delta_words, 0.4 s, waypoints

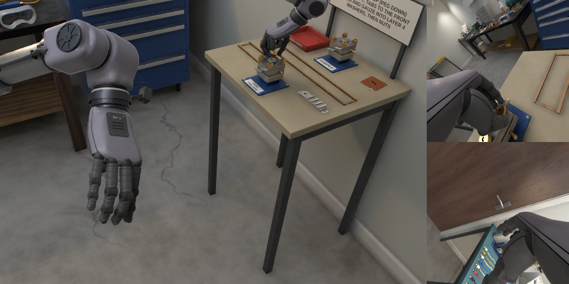R -158 506 438, -36 87 -35, 56 -10 -82, 96, tips 15 -12 123, 26 105 124, 5 106 125, -16 106 122, -40 102 103. L 231 694 1264, 0 100 0, 100 0 -2, 21, tips 17 -29 124, 22 -65 126, 5 -64 125, -12 -41 60, -27 -38 54. Base. Camera 797, 2 66 75, 100 -3 0

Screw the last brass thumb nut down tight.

R right 0t500500500 L right 1 up 19 away 1 close 1t498500500i500501500m500501500r500501505l500501505
